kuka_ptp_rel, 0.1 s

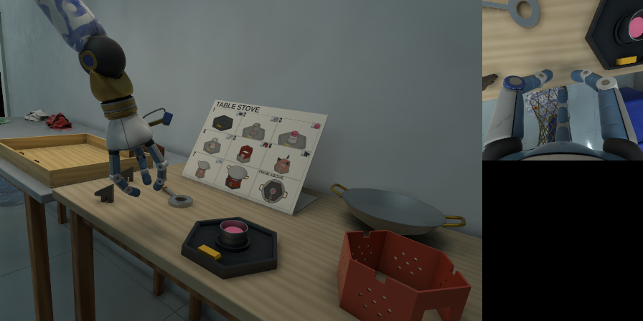R joints 2 31 -43 121 53 25 60, 421 -289 101, 23 -20 -95, -80 -60 -7, 34, tips 0 -26 147, 21 12 147, -21 12 147. Torso joints 535. Base. Camera -41 -653 312, 92 32 -24, 35 -93 10

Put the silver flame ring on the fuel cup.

PTP_REL {A1 -1.11, A2 0.95, A3 -0.66, A4 -1.01, A5 0.21, A6 1.15, A7 3.44}
GRIP(21.6)
SET_thumb({thumb_x 0.0, thumb_y 2.7, thumb_z 0.5})
SET_index({index_x 1.2, index_y 1.1, index_z 0.9})
SET_middle({middle_x -1.2, middle_y 0.4, middle_z 0.9})
